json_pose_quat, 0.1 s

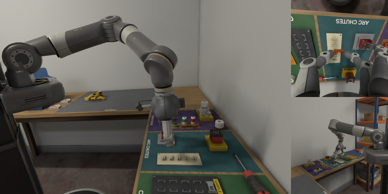R 424 -433 88, 10 2 -99, 68 73 8, 31, tips 0 -29 176, 30 107 170, 0 25 178, -30 105 172. Base. Camera 71 -812 414, 54 78 -30, 80 -59 -8
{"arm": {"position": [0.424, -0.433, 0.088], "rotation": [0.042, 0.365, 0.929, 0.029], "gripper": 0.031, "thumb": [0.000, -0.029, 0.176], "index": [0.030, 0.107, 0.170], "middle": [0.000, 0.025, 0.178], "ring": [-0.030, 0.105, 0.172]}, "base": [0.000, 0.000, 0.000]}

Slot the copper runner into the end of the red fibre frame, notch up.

{"arm": {"position": [0.446, -0.395, 0.099], "rotation": [0.041, 0.362, 0.931, 0.029], "gripper": 0.017, "thumb": [0.000, -0.021, 0.174], "index": [0.030, 0.100, 0.175], "middle": [0.000, 0.013, 0.175], "ring": [-0.030, 0.108, 0.169]}}
